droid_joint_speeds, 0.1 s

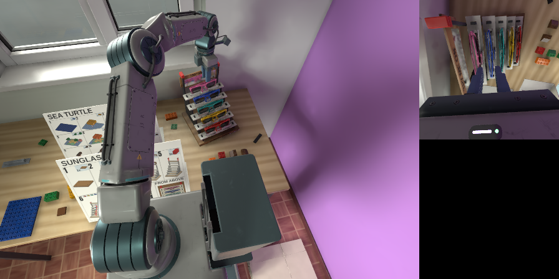R joints 97 59 -35 60 31 70 -146, -199 -612 280, 0 1 -100, -30 95 1, 22. Torso joints 593. Base. Head -100 57. Camera -89 81 868, -10 -53 -84, -98 18 0

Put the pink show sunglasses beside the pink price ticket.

[-0.03, -0.49, -0.05, 0.72, -0.10, -0.22, -0.25, 0.59, 0.000, 0.000, 0.000, 0.00, 0.00, 0.00]
